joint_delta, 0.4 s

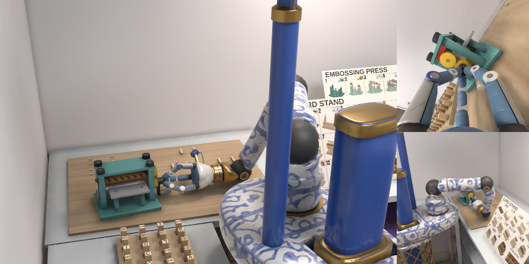R joints 38 82 28 105 68 64 6, 470 173 71, 20 98 4, -2 4 -100, 8, tips 0 -10 146, 10 5 147, -13 5 148. Torso joints 577. Base. Camera -884 790 935, 80 -43 -43, -48 -88 -1

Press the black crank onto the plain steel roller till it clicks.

R486512510494512488493492t500501501i496500499m503500499
